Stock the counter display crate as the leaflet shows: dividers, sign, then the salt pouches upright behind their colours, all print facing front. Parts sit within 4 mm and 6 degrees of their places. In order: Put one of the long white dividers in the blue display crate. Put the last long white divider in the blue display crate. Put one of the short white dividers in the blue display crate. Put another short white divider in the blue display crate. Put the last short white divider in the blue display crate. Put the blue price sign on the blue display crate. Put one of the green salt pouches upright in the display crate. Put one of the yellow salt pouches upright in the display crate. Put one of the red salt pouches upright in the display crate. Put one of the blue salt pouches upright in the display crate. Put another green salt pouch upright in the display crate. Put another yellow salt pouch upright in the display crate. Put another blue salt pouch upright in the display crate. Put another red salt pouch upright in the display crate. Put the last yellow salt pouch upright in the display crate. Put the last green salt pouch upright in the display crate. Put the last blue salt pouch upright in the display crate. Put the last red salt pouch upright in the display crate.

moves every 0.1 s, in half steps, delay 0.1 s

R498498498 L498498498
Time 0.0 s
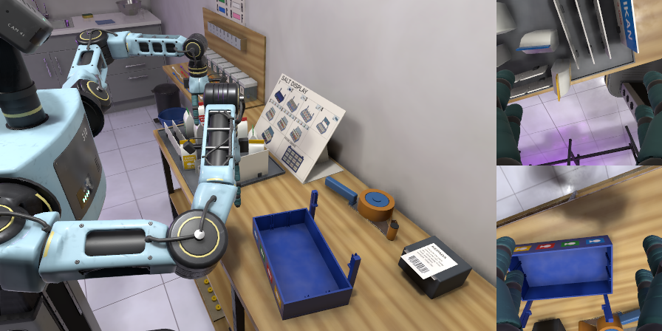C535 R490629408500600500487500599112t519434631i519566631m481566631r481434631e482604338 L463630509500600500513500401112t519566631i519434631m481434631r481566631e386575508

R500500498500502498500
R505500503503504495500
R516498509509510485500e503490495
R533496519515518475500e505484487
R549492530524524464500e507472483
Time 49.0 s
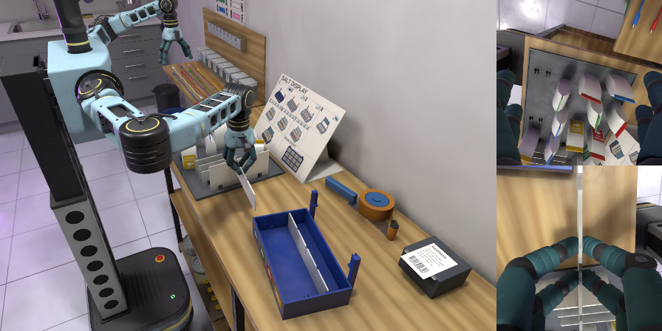C535 R500647445500600498404500470000t519495630i519507631m481507630r481495630e451590387 L422618620500600500576500565112t519566631i519434631m481434631r481566631e350588617

R579506361496506499500
R579506361
R579506359496506497500
R577508360
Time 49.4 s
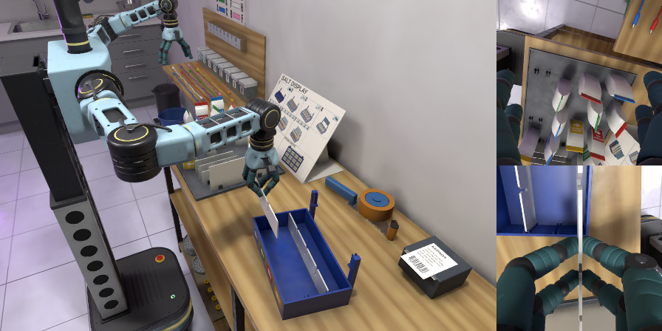C535 R513648424499600498404499473000t519495630i519507631m481507630r481495630e448591385 L422618620500600500576500565112t519566631i519434631m481434631r481566631e350588617

R574512366496506497500
R562528386
R548544414496504497500e529490520
R527552448
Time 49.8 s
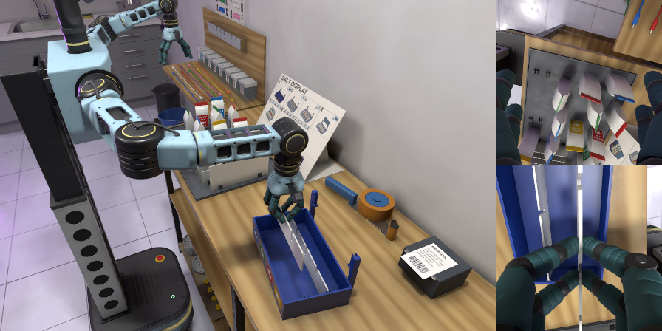C535 R527652401499600498403499476000t519495630i519507631m481507630r481495630e452590388 L422618620500600500576500565112t519566631i519434631m481434631r481566631e350588617

R511548474
R500532490
R498514498
hold
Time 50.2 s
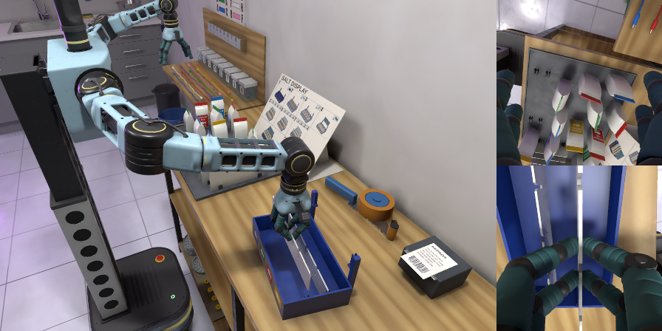C535 R529659398500600497403499477000t519495630i519507631m481507630r481495630e454590389 L422618620500600500576500565112t519566631i519434631m481434631r481566631e349587617

hold
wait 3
R496498501
R495498503
hold
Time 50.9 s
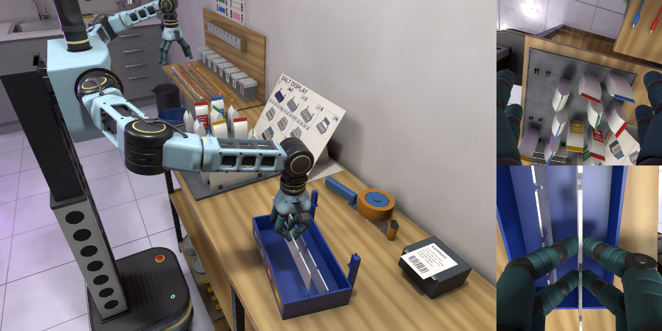C535 R529659398501600496403500477000t519495630i519507631m481507630r481495630e453590389 L422618620500600500576500565112t519566631i519434631m481434631r481566631e349587617

Rt500522487
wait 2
R500504502500500502500
R499510504497500504500
R501514504497500505500
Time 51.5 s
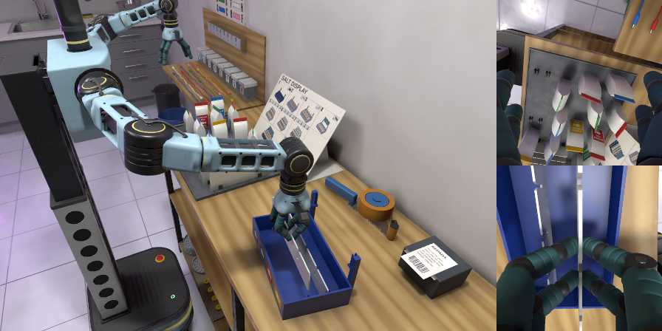C535 R529659398500600496403499477000t519495630i519507631m481507630r481495630e454590390 L422618620500600500576500565112t519566631i519434631m481434631r481566631e349587617

R499516504
hold
R498504502
hold
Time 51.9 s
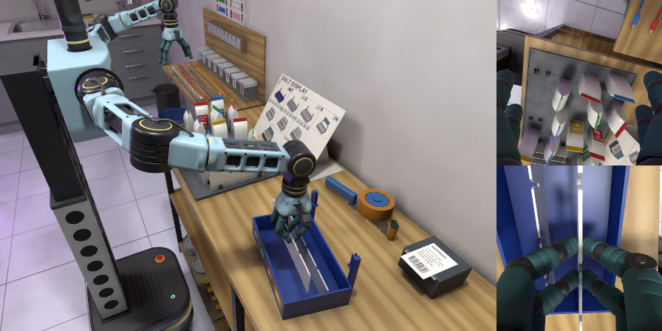C535 R529662399498600495403497477000t519495630i519507631m481507630r481495630e456590391 L422618620500600500576500565112t519566631i519434631m481434631r481566631e349587617

hold
hold
R498508500500498502500
R498518500502498502500
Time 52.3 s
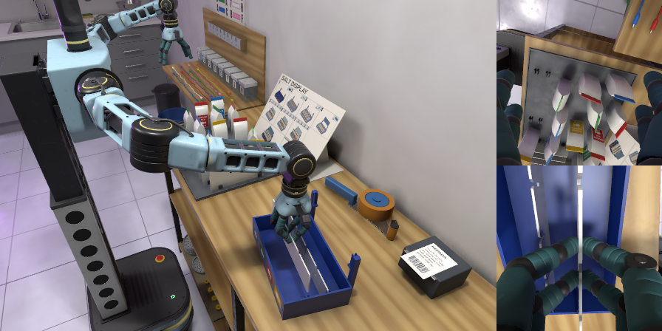C535 R529662399498600495403497477000t519495630i519507631m481507630r481495630e456590391 L422618620500600500576500565112t519566631i519434631m481434631r481566631e349587617

R497518504
R497512505500500500500
R495504505
R495502505500500500500
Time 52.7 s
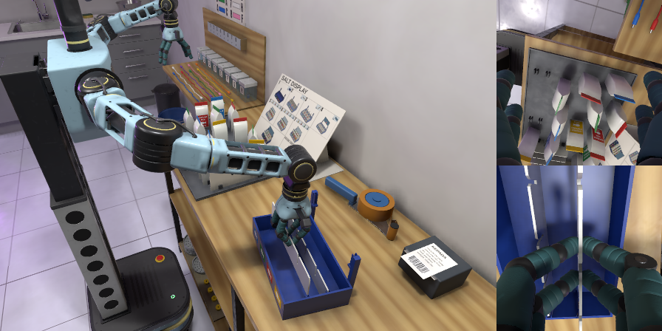C535 R529665399497600495403496476000t519495630i519507631m481507630r481495630e457591392 L422618620500600500576500565112t519566631i519434631m481434631r481566631e349587617

R497504504504500501500t500521488m500466473r500533474
R498508502
R498514500506500501500
R498514500506500501500
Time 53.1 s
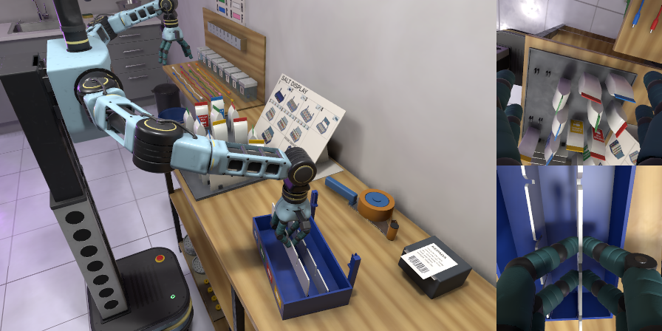C535 R529667399496600497403496476000t519495630i519507631m481507630r481495630e457591392 L422618620500600500576500565112t519566631i519434631m481434631r481566631e350587617

R498510500
hold
hold
hold
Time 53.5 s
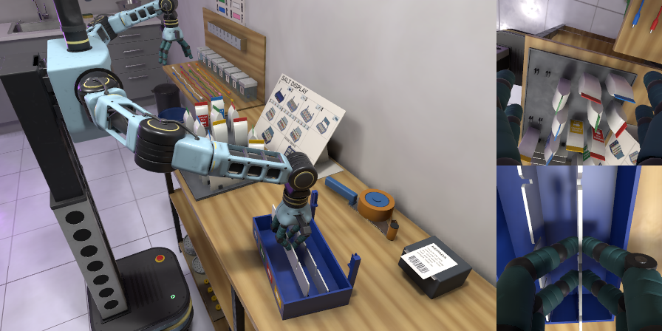C535 R529668399496600499403496476000t519495630i519507631m481507630r481495630e458591393 L422618620500600500576500565112t519566631i519434631m481434631r481566631e349587617

R497506504
R497516504
R497532504
R497544504
R495548503
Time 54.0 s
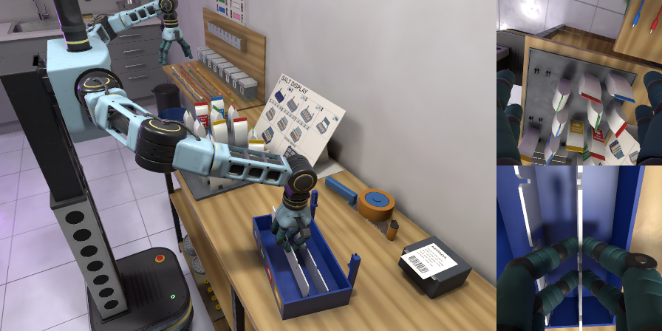C535 R529671399496600499403496476000t519495630i519507631m481507630r481495630e459592394 L422618620500600500576500565112t519566631i519434631m481434631r481566631e349587617

R495544503
R497532504
R497520504
hold
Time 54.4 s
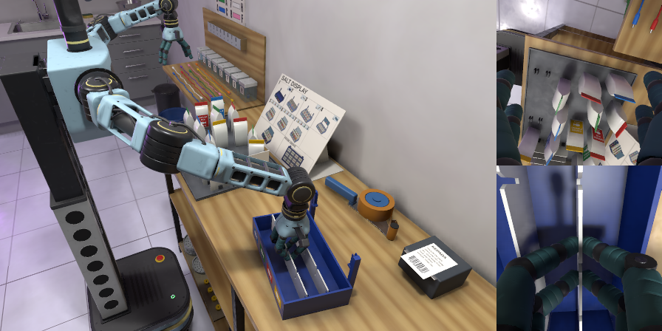C535 R529679399495600499403495476000t519495630i519507631m481507630r481495630e461594396 L422618620500600500576500565112t519566631i519434631m481434631r481566631e349587617

hold
hold
hold
R498502502502500500500t500511495i500480489m500480489r500519489
R496498501t500499500i500499500m500499500r500499500
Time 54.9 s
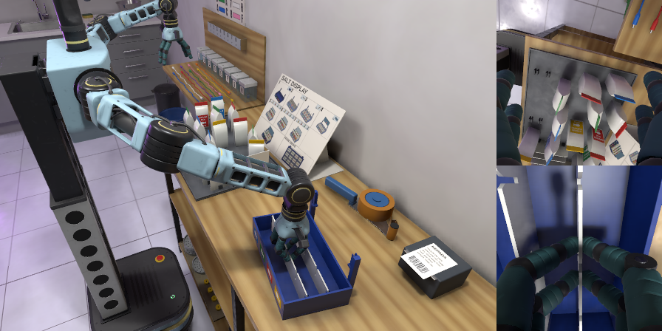C535 R529679399496600499403496476000t519495630i519507631m481507630r481495630e461594396 L422618620500600500576500565112t519566631i519434631m481434631r481566631e350587617

Rt500498500i500502500m500502500r500498500
R498496502t500496500i500504500m500504500r500496500
R498488502t500492500i500507500m500508500r500492500
R495474503500498500500t500491500i500508499m500509500r500491500
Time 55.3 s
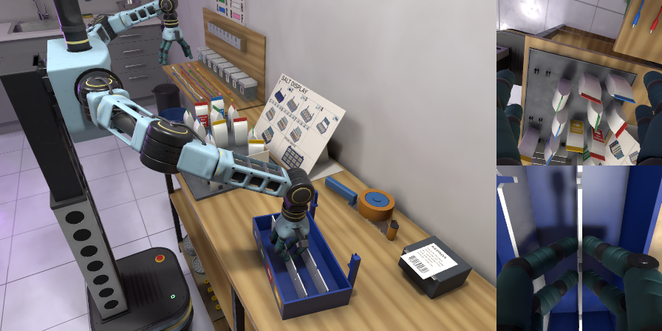C535 R529679399496600500403496476003t519491630i519510631m481510631r481491631e460594395 L422618620500600500576500565112t519566631i519434631m481434631r481566631e349587617

R491454513500494500500t500494500i500505499m500505500r500494500
R484438529500486500500i500502500
R471440564500470500500
R456450597500456498500t500500501
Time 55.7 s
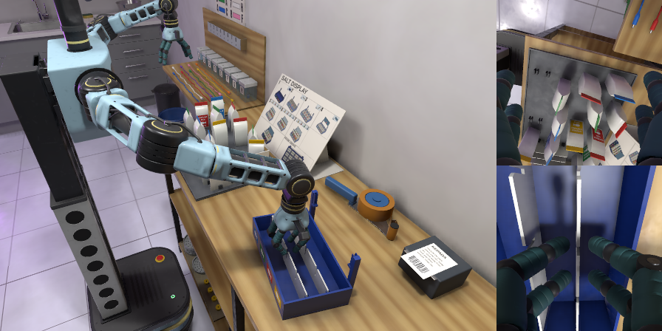C535 R527671402496600499404496471016t519484630i519516631m481517631r481484631e457592392 L422618620500600500576500565112t519566631i519434631m481434631r481566631e349587617

R446466626502444498500
R439474641502438498500
R438480647502434500500
R436480646502432500500
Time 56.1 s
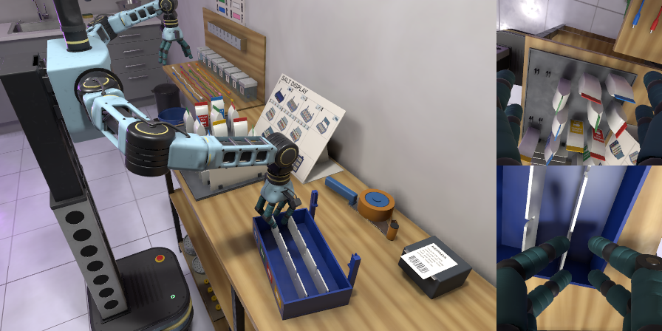C535 R520666420498600498416497445016t519484631i519516631m481517631r481484631e454591389 L422618620500600500576500565112t519566631i519434631m481434631r481566631e349587617

R436482646502432500500e532488525 Le502500498
R434482648504432501500e538486534
R436482648504432501500e548484546
R436482648504432501500e556486558
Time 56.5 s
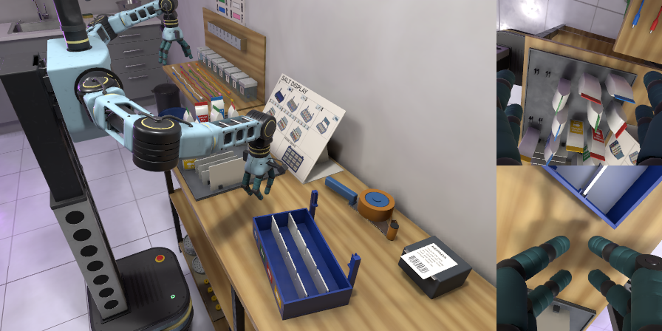C535 R507662449500600498449498414016t519484631i519516631m481517631r481484631e460589395 L422618620500600500576500565112t519566631i519434631m481434631r481566631e350587617

R436482648502432500500e560486567
R434480648502432500500e562484580
R434482648504432501500e561484592
R434482646504432501500
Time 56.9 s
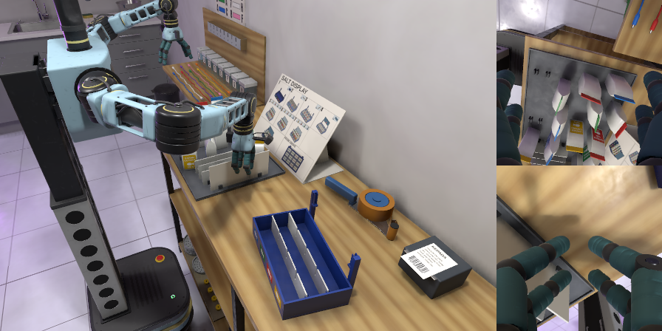C535 R498659472500600498482498402016t519484631i519516631m481517631r481484631e467587404 L422618620500600500576500565112t519566631i519434631m481434631r481566631e349587617

R434482646504432501500
R436486644504434501500
R441504629504442503500
R452528605504452503500
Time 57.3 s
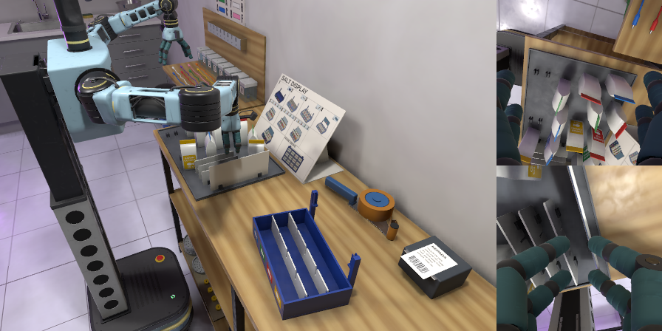C535 R486656497501600499523499403016t519484631i519516631m481517631r481484631e477585423 L422618620500600500576500565112t519566631i519434631m481434631r481566631e350587617

R468566567504468501500
R483592535e508536551
R492590511502494500500
R496570501502498500500
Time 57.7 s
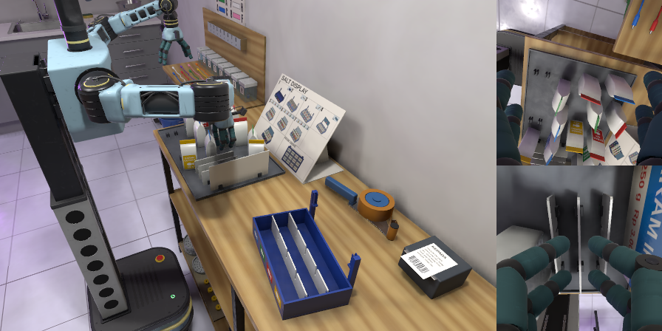C535 R480667512500600500544500410016t519484631i519516631m481517631r481484631e480590439 L422618620500600500576500565112t519566631i519434631m481434631r481566631e349587617

R496538499
R496518497
R498504498
hold
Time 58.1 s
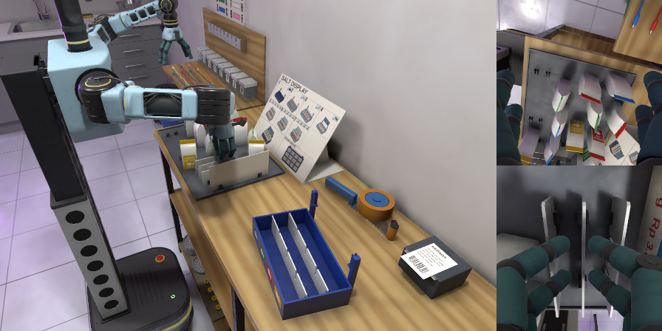C535 R480674512500600500545501411016t519484631i519516631m481517631r481484631e480592439 L422618620500600500576500565112t519566631i519434631m481434631r481566631e349587617

hold
hold
hold
R501500496
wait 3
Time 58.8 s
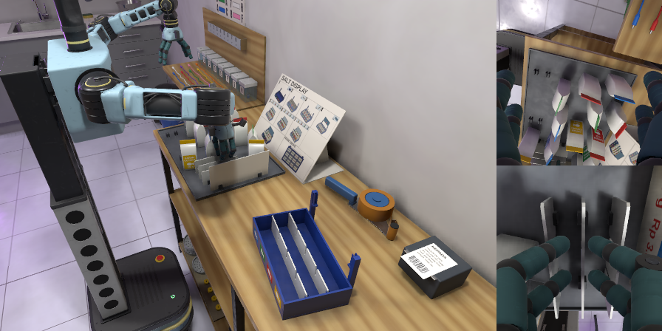C535 R480674512500600501545501411016t519484631i519516631m481517631r481484631e480592439 L422618620500600500576500565112t519566631i519434631m481434631r481566631e349587617

R499508496t500506500i500495500m500496501r500504501
R497518495
R497528495t500506500i500495500m500496500
R499530496t500506500i500495500m500494500r500505500
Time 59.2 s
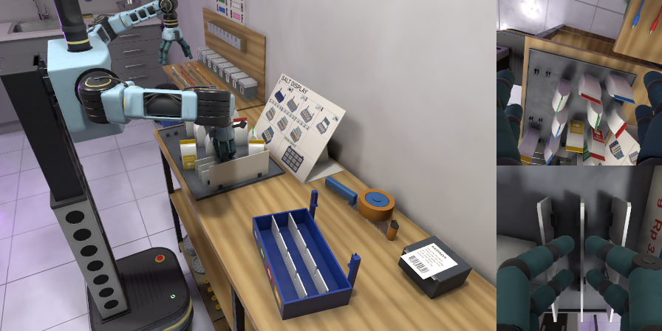C535 R480676511500600501545501411007t519489631i519512631m481514631r481487631e480593439 L422618620500600500576500565112t519566631i519434631m481434631r481566631e349587617

R501522496t500506500i500495500m500494500r500506500
Ri500495500r500506500
Rt500501500i500499500m500494500r500506500
Rt500507497i500492496m500492496r500507496
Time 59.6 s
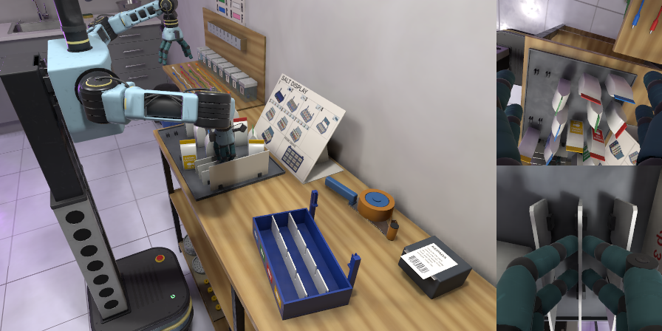C535 R480680511500600501545501411000t519493632i519509632m481509632r481493632e480595440 L422618620500600500576500565112t519566631i519434631m481434631r481566631e349587617

Rt500516491i500477487m500478487r500521487
Rt500524484i500466476m500467476r500532476
Rt500525483i500464474m500465474r500534474
Rr500533475
R498490500
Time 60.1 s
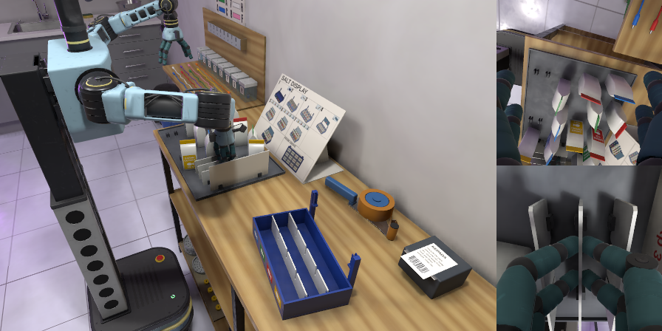C535 R480680511500600501545501411000t519495630i519508631m481507631r481495630e480595440 L422618620500600500576500565112t519566631i519434631m481434631r481566631e349587617

R498476500t500524485
R498446498500502500500r500532476
R498414498
R498380498
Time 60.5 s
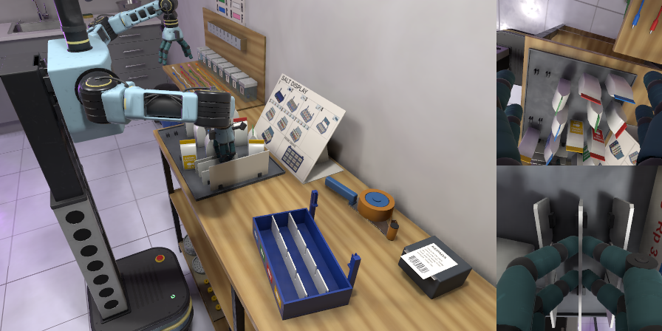C535 R480674511500600501545501410000t519495630i519508631m481507631r481495630e480592438 L422618620500600500576500565112t519566631i519434631m481434631r481566631e349587617

R499362496
R503360486498508500500
R509374473498518500500e490444467
R522412439498542500500e484458440
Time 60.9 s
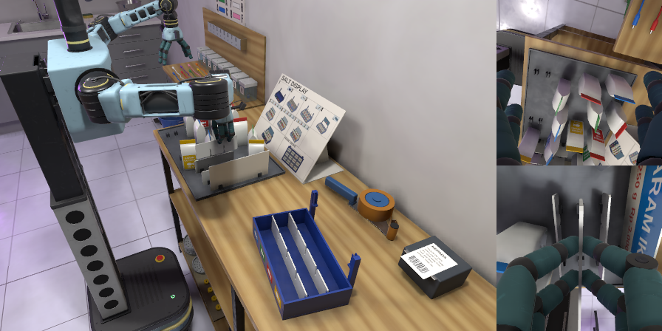C535 R480652510501600501542501409000t519495630i519508631m481507631r481495630e479582433 L422618620500600500576500565112t519566631i519434631m481434631r481566631e349587617

R535452407500566500500
R546488375500590500500
R553506360500602500500
R554516352498608500500
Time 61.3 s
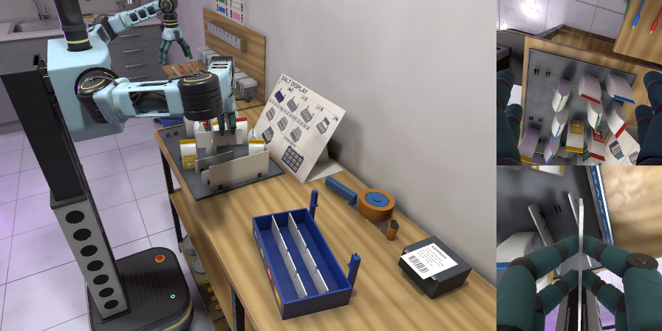C535 R485643498501600501511501401000t519495630i519508631m481507631r481495630e476580421 L422618620500600500576500565112t519566631i519434631m481434631r481566631e349587617

R555518350496608499500
R554518352496608499500
R554518352496608499500
R554520352496610499500
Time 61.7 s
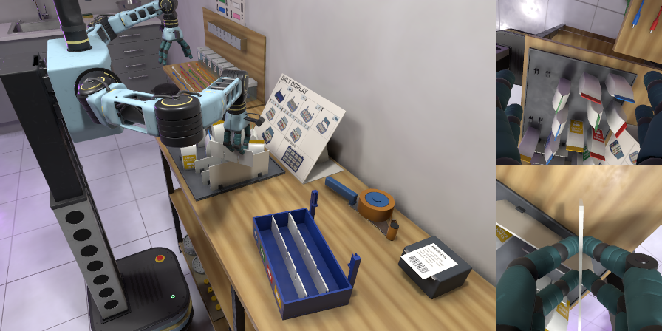C535 R496646472502600500449501414000t519495630i519508631m481507631r481495630e466584402 L422618620500600500576500565112t519566631i519434631m481434631r481566631e349587617

R555520350496610499500
R555520350496610499500
R555518350496608501500
R554518352494608501500
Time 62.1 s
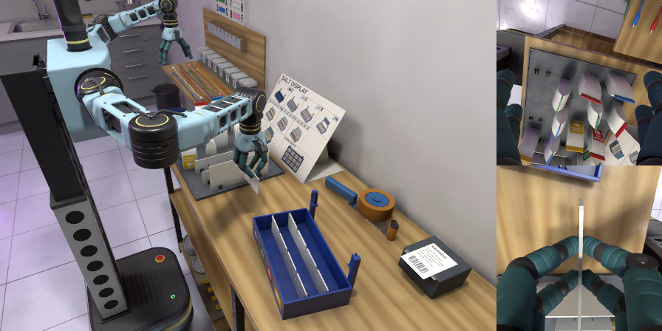C535 R506649447501600498407500464000t519495630i519508631m481507631r481495630e455588390 L422618620500600500576500565112t519566631i519434631m481434631r481566631e349587617

R554518352494608501500
R554518352494610501500
R554518352496610499500
R552518351496610499500
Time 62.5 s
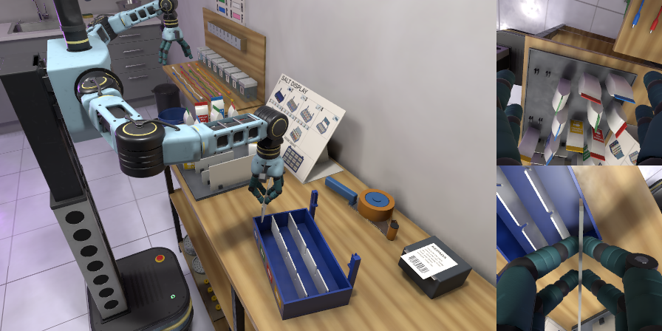C535 R516653422497600497404498527000t519495630i519508631m481507631r481495630e451590387 L422618620500600500576500565112t519566631i519434631m481434631r481566631e349587617

R552518353496608501500
R551518357496604501500e539494530 Le502500498
R549516367496598501500e551494541
R540510394496578499500e551498541
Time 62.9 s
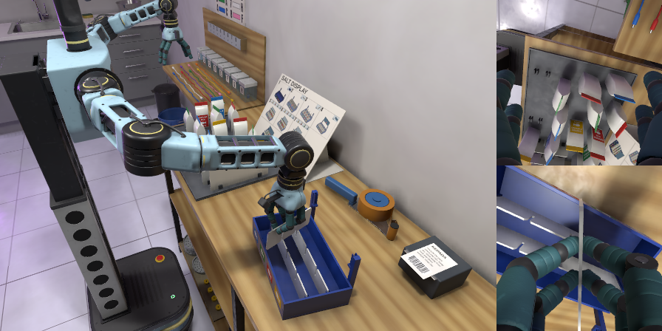C535 R526656397493600499440497580000t519495630i519508631m481507631r481495630e454590389 L422618620500600500576500565112t519566631i519434631m481434631r481566631e349587617

R526506424496556499500t500523485i500464473m500466474e542504537
R512502460496530497500e526506524
R504498480496514497500e512500513 Le500496498
hold
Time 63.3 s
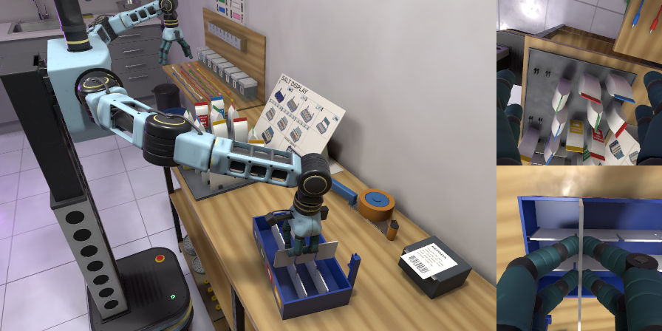C535 R532658382493600500475498597000t519495630i519508631m481507631r481494630e462590396 L422618620500600500576500565112t519566631i519434631m481434631r481566631e350588617

hold
hold
hold
hold
R496498501
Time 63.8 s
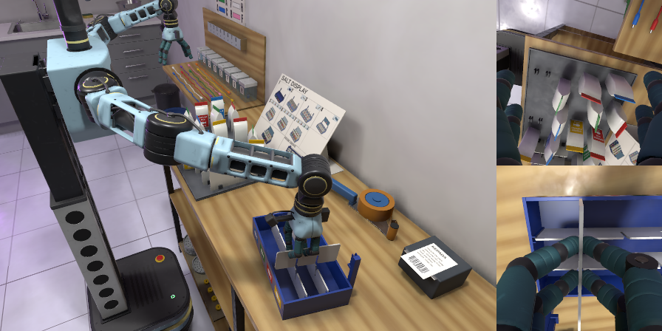C535 R532658381493600499476499597000t519495630i519508631m481507631r481494630e462590397 L422618620500600500576500565112t519566631i519434631m481434631r481566631e349587617

R495498503
hold
hold
hold
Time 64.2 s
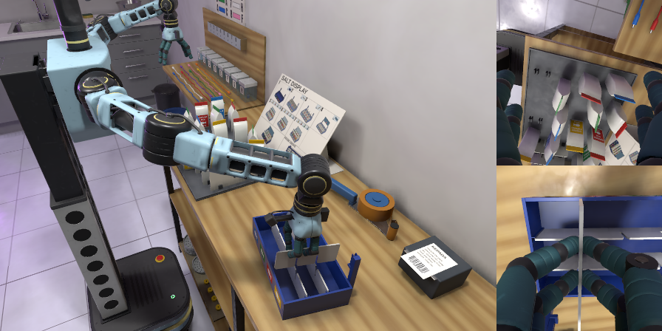C535 R532658382493600499476499597000t519495630i519508631m481507631r481494630e461590396 L422618620500600500576500565112t519566631i519434631m481434631r481566631e349587617

R488494518 L507502487
R476488540 L516502469500502500500
R458482577 L537506436
R444480607 L553508411500504500500
R435480632 L568512387500506500500
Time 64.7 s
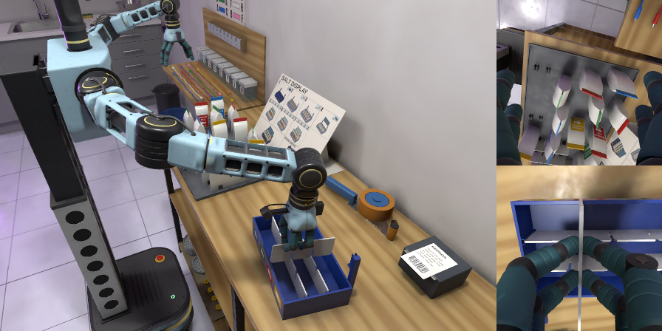C535 R528656390494600499476500597000t519495630i519508631m481507631r481494630e454589389 L427618613500600501577500564112t519566631i519434631m481434631r481566631e356587618

R430480643502498502500 L575512378498506500500e599496493
R430478647 L578512375498506498500e607496487
R429478649 L579512373498506498500e608494479
R430478647t499522486 L579512373498506498500
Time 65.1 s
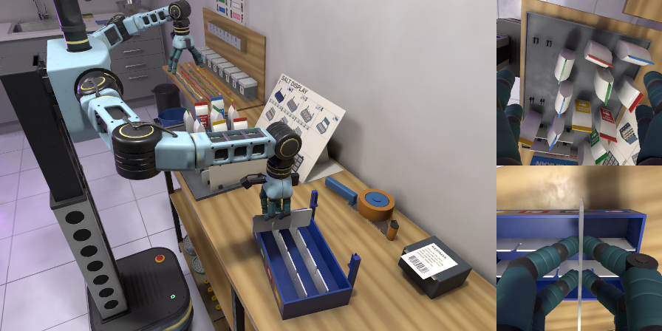C535 R517654411494600498476500597000t519495630i519508631m481507630r481494630e449590386 L439620595499600501579500562112t519566631i519434631m481434631r481566631e369587617

R428480647502498502500 L577512371498506498500
R428478647 L579512371498506498500
R428480647e540482533 L579514373498506498500
R432490635e545478538 L576512376498506498500
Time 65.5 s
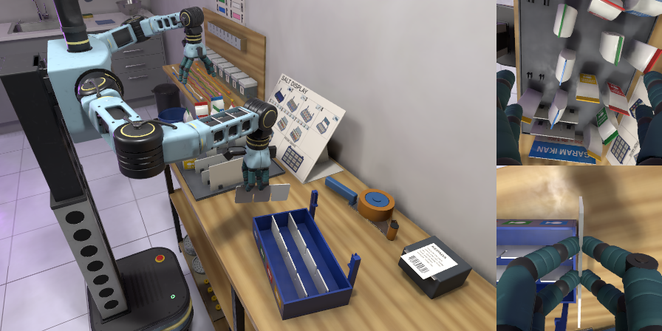C535 R505650437494600498475501597000t518495630i519508631m481507630r481494630e451590387 L453623573499600501581500559112t519566631i519434631m481434631r481566631e390586611

R441500619 L570512386
R456512585 L553510409498504498500
R471520551 L537506438
R485516524 L517502467
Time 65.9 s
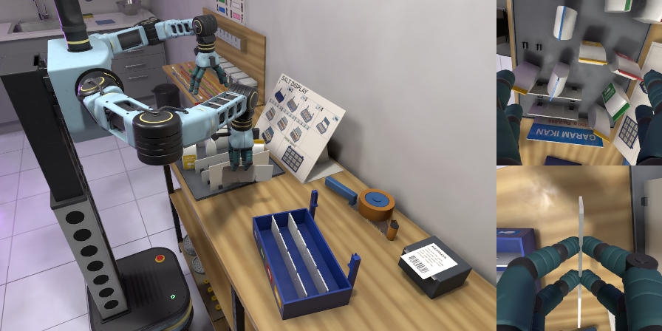C535 R495650457494600498475501597000t518495630i519508631m481507630r481494630e458587393 L466625553499600500583501556112t519566631i519434631m481434631r481566631e407586598

R492508509502498500500
R495500503
hold
hold
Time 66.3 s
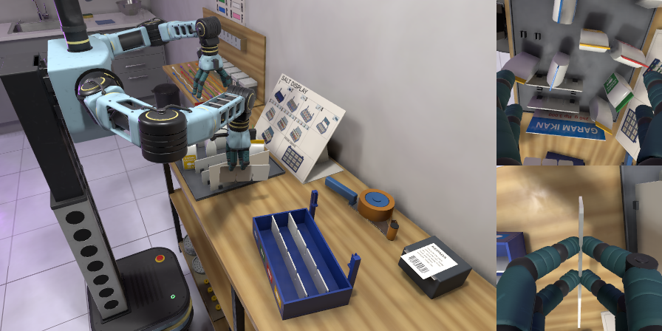C535 R493652460493600498474500597000t518495630i519508631m481507630r481494630e460587395 L469625548500600500583500556112t519566631i519434631m481434631r481566631e410586595

hold
hold
Rt500522487i500464472 L497498504
L497498505
hold
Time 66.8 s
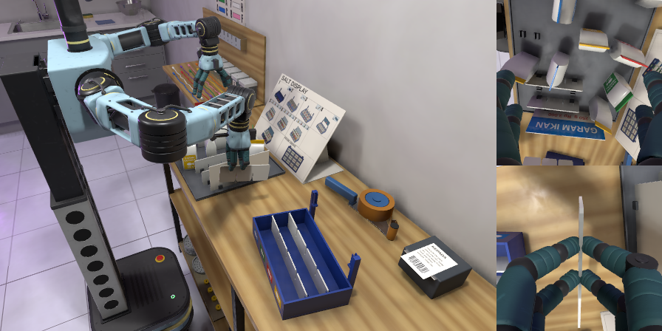C535 R493652460493600499474499597000t518495630i519508631m481507630r481494630e460587395 L469625549500600500583500556112t519566631i519434631m481434631r481566631e410586595

hold
hold
hold
B500496500
L496500501 B500488500
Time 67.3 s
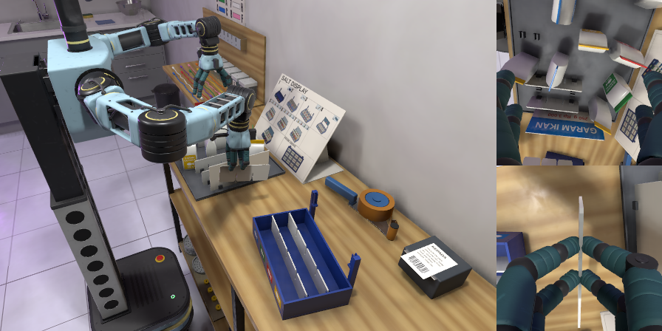C535 R493652460493600499474499597000t519495630i519508631m481507630r481494630e460587395 L469625549500600500583500556112t519566631i519434631m481434631r481566631e410586596

B500478500
B500469500
B500461500
B500454500
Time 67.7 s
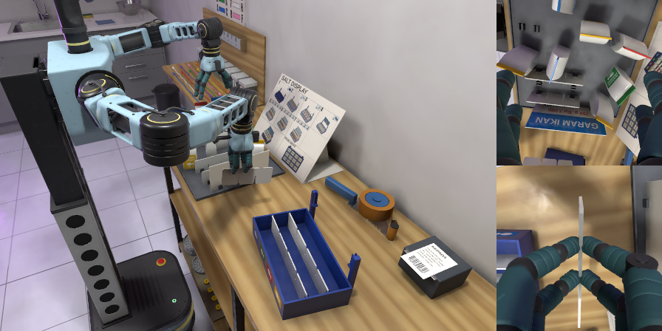C535 R498652452493600498474500597000t519495630i519508631m481507630r481494630e465587384 L473625541500600499583500556112t519566631i519434631m481434631r481566631e415586585

B500449500
B500444500
B500440500
B500438500
